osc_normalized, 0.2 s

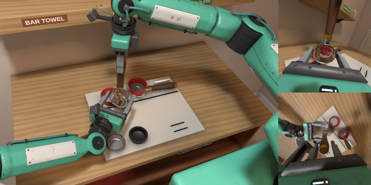R 578 86 274, -3 2 -100, 88 -47 -3, 45. L 571 93 117, 73 -68 -1, -68 -73 1, 81. Base. Camera 43 282 759, 61 -31 -73, -37 -93 8

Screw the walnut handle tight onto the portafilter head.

[-0.001, 0.001, 0.002, 0.002, -0.005, 0.003, 0.19, 0.000, 0.000, 0.000, 0.000, 0.000, 0.000, -0.28, 0.000, 0.000, 0.000]
